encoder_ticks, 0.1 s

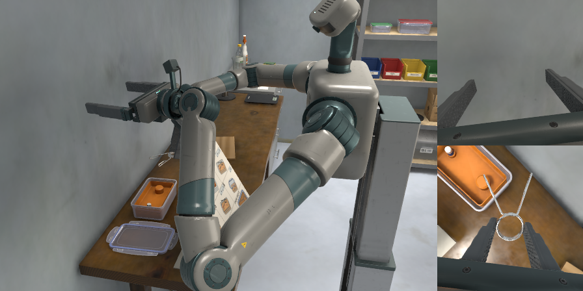R joints 73 48 -81 102 -107 72 18, 658 -240 153, 23 18 -96, 60 -80 0, 50. L joints 46 48 0 139 -130 79 37, 605 306 593, 95 -31 -8, -30 -95 9, 128. Torso joints 910. Base. Camera 142 1137 907, 21 -87 -44, -97 -22 -2
2878,2597,1122,3214,830,2864,2249,50,2573,2596,2050,3634,572,2946,2466,128,910,0,0,2048

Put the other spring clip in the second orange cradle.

2871,2554,1115,3170,858,2842,2101,40,2572,2596,2050,3634,572,2945,2466,128,910,0,0,2048
